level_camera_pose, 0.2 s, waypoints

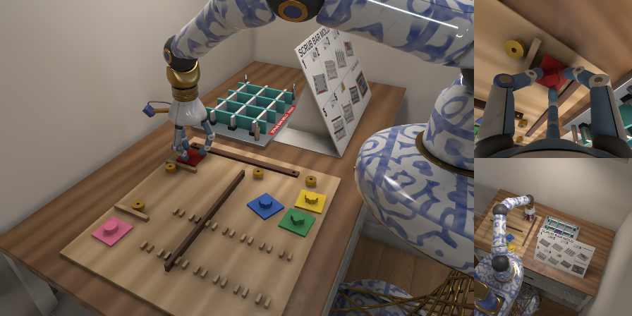R -125 489 714, -1 100 -1, 45 1 89, 38, tips 0 -27 146, 23 13 146, -23 13 147. Base. Camera 522, -1 59 81, 100 2 0
R469622429499600499545501589038t500500500i500500500m500500500 B500500500

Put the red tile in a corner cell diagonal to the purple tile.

R469622428499600499545501589031t500504500i496498500m504498500
